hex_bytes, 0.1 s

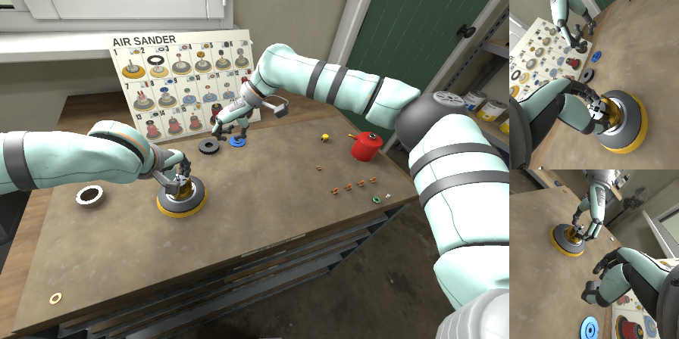R -32 358 419, 0 100 0, -98 0 -18, 9, tips 14 25 91, 15 55 92, 5 37 62. L -145 398 308, 0 100 1, -23 0 -97, 41, tips 13 -12 104, 20 -66 105, 6 -66 105. Base. Head -21 36. Camera 477, 6 74 67, 100 -8 0

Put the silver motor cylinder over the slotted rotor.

800800800800800800E508008008008008008008008008007FD7FC7AE80080080066F7FE8438008007C28008017C5801800800800800800
